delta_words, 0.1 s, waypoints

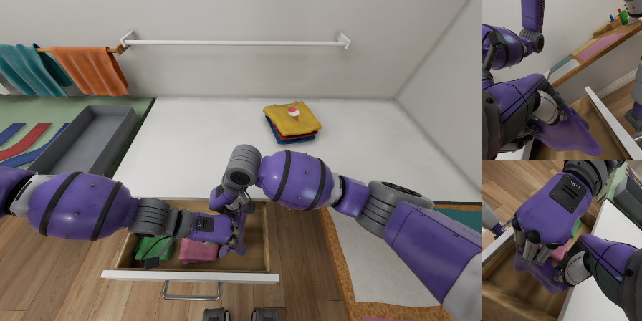R -24 516 206, 35 94 0, -94 35 0, 1, tips 17 35 125, 21 51 126, 4 49 127, -12 47 121. L -27 515 122, 35 94 0, -94 35 -1, 0, tips 13 -37 124, 21 -52 126, 2 -50 127, -12 -48 122. Base. Head 0 52. Camera 1356, 0 78 62, 100 0 0

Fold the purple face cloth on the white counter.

R left 2 up 23 away 1 tipright 2 close 1t503540479i497473486m501487492 L left 2 up 23 away 1 tipright 2t508460479i498524488m503515491r500500500 B500500500 E500500
